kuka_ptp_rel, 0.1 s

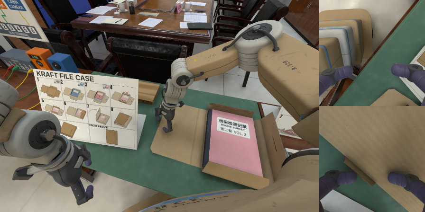R joints 94 25 -122 92 -48 2 -28, 425 -181 8, 7 19 -98, -99 -8 -9, 41, tips 0 -28 130, 0 29 132. L joints 114 10 -100 129 -70 14 29, 259 104 159, -1 -2 -100, 100 -1 -1, 52, tips 0 34 133, 0 -34 133. Torso joints 495. Base. Head -23 49. Camera 95 -31 562, 61 -26 -75, -39 -92 0

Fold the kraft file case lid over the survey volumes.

R: GRIP(38.3)
R: SET_index({index_x 0.0, index_y -0.4, index_z -1.0})
L: GRIP(52.1)
